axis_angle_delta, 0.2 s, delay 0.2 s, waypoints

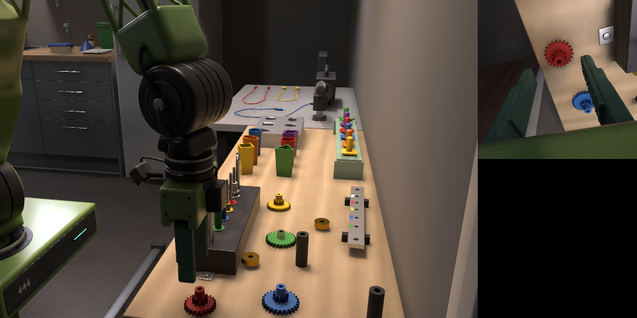R 548 -165 70, 0 0 -100, 0 100 0, 54. Base. Camera 718 -699 426, -18 93 -33, 98 19 0

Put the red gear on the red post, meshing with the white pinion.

position: 0.0 0.0 -1.4; rotation: -0.73 0.14 0.66 0.1
base: 0.0 0.0 0.0
